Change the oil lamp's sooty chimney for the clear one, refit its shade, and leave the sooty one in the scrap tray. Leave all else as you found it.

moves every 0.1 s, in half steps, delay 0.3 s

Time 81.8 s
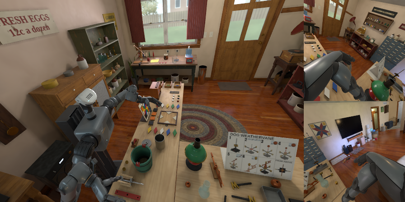C536 R445680312576561525532498405096t517487622i529606624m506607625r482607621e351726322 L493663450561552440433493426096t517513622i529394624m506393625r482393621e426673538

hold
E492500
E470498
E439497
E405495
E378494
E359492
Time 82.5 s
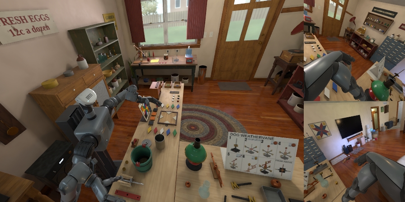C536 R445680312576561525532498405096t517487622i529606624m506607625r482607621e351726322 L493663450561552440433493426096t517513622i529394624m506393625r482393621e426673538

E351492
E355492
E370493
E396495
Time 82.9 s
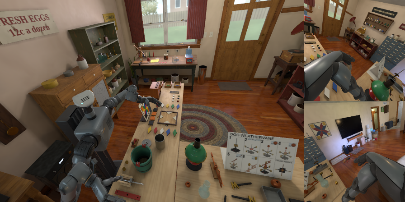C536 R445680312576561525532498405096t517487622i529606624m506607625r482607621e351726322 L493663450561552440433493426096t517513622i529394624m506393625r482393621e426673538

E430496
hold
hold
hold
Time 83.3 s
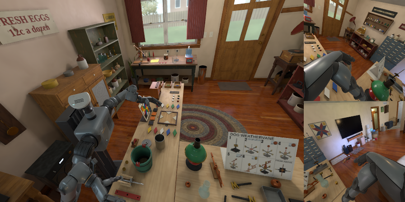C536 R445680312576561525532498405096t517487622i529606624m506607625r482607621e351726322 L493663450561552440433493426096t517513622i529394624m506393625r482393621e426673538

hold
hold
hold
hold
E504500
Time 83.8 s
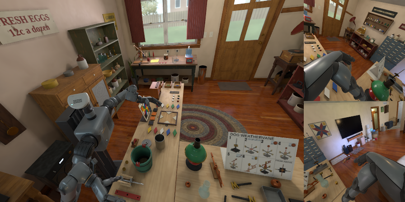C536 R445680312576561525532498405096t517487622i529606624m506607625r482607621e351726322 L493663450561552440433493426096t517513622i529394624m506393625r482393621e426673538

E517500
E538500
E562500
E587500
E609500
E630500
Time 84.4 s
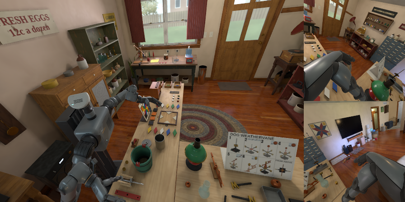C536 R445680312576561525532498405096t517487622i529606624m506607625r482607621e351726322 L493663450561552440433493426096t517513622i529394624m506393625r482393621e426673538

E648500
E662500
E672500
E678500
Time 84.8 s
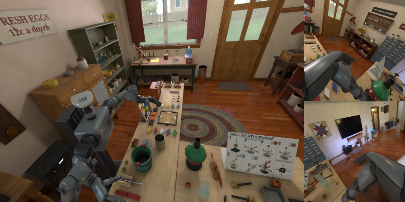C536 R445680312576561525532498405096t517487622i529606624m506607625r482607621e351726322 L493663450561552440433493426096t517513622i529394624m506393625r482393621e426673538

E680500
E678500
E672500
E662500
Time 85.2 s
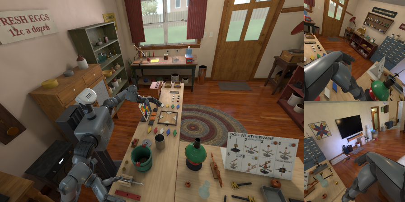C536 R445680312576561525532498405096t517487622i529606624m506607625r482607621e351726322 L493663450561552440433493426096t517513622i529394624m506393625r482393621e426673538

E648500
E630500
E609500
E586500
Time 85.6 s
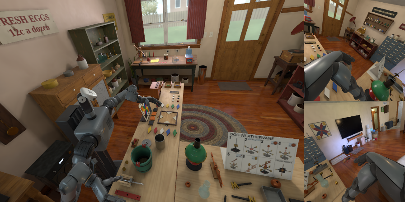C536 R445680312576561525532498405096t517487622i529606624m506607625r482607621e351726322 L493663450561552440433493426096t517513622i529394624m506393625r482393621e426673538

E560500
E535500
hold
hold
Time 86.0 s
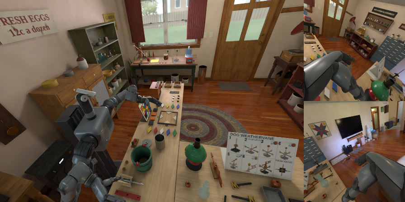C536 R445680312576561525532498405096t517487622i529606624m506607625r482607621e351726322 L493663450561552440433493426096t517513622i529394624m506393625r482393621e426673538

hold
hold
hold
hold
E498500
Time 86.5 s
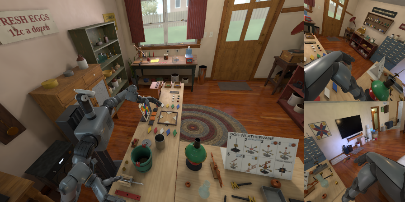C536 R445680312576561525532498405096t517487622i529606624m506607625r482607621e351726322 L493663450561552440433493426096t517513622i529394624m506393625r482393621e426673538

E483500
E455500
E421500
E390500
E369501
E361501
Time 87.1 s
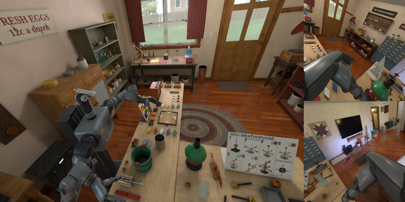C536 R445680312576561525532498405096t517487622i529606624m506607625r482607621e351726322 L493663450561552440433493426096t517513622i529394624m506393625r482393621e426673538

E367500
E387500
E419500
hold
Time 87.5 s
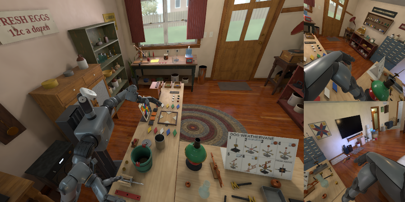C536 R445680312576561525532498405096t517487622i529606624m506607625r482607621e351726322 L493663450561552440433493426096t517513622i529394624m506393625r482393621e426673538

hold
hold
hold
hold
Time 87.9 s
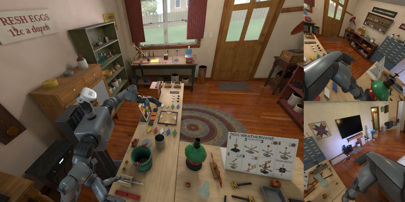C536 R445680312576561525532498405096t517487622i529606624m506607625r482607621e351726322 L493663450561552440433493426096t517513622i529394624m506393625r482393621e426673538

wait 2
Re488492497
Re461472491
Re439454488
Re432444491
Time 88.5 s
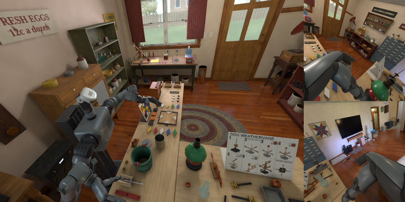C536 R445680312576560525532498405096t517487622i529606624m506607625r482607621e350725322 L493663450561552440433493426096t517513622i529394624m506393625r482393621e426673538

Re434438493
R500498500e437436496
Re443434499
Re446432502
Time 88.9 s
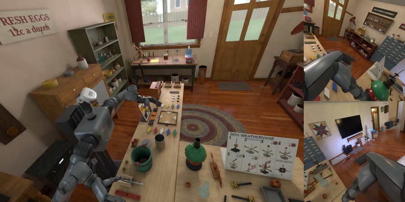C536 R445680312576561525532498405096t517487622i529606624m506607625r482607621e337714320 L493663450561552440433493426096t517513622i529394624m506393625r482393621e426673538

R500500502e450428505
Re457426507
Re461428510
Re478452507
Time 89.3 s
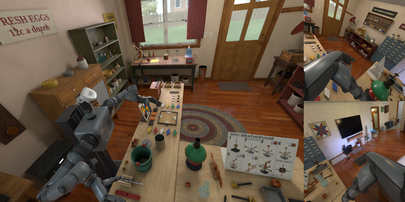C536 R445680312576561525532498405096t517487622i529606623m506607625r482607621e328703320 L493663450561552440433493426096t517513622i529394624m506393625r482393621e426673538

hold
hold
hold
B498500504
